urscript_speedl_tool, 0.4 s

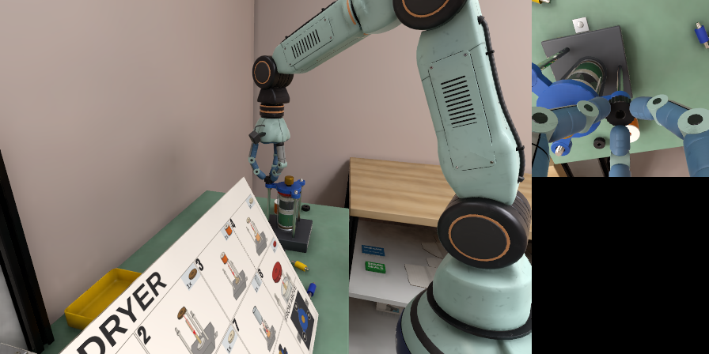R 17 268 752, 0 100 0, -57 -1 82, 20, tips 0 -18 146, 16 9 147, -16 9 147. Base. Camera 448, 1 35 94, 100 -3 0

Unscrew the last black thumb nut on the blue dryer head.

speedl(in_tool([0.000, 0.000, -0.001, 0.00, 0.01, -2.23]), a=5)
rq_move(219)
set_thumb([0.000, 0.000, 0.000])
set_index([0.000, 0.000, 0.000])
set_middle([0.000, 0.000, 0.000])
set_base([0.000, 0.000, 0.000])
